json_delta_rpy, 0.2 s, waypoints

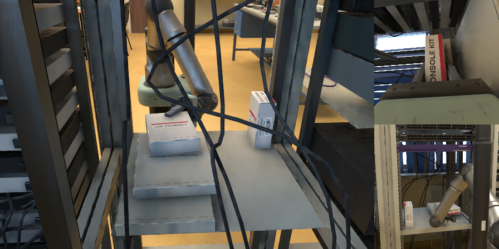R 660 47 77, 80 -60 1, 0 0 -100, 47. Base. Camera 1481 53 468, -90 5 -43, 5 100 1

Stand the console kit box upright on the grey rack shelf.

{"arm": {"position": {"x": -1.0, "y": 0.3, "z": 5.8}, "rotation": {"roll": -0.4, "pitch": 0.5, "yaw": -0.5}, "grip": 0.00}, "base": {"forward": 0.0, "left": 0.4, "turn_left": 0.0}}
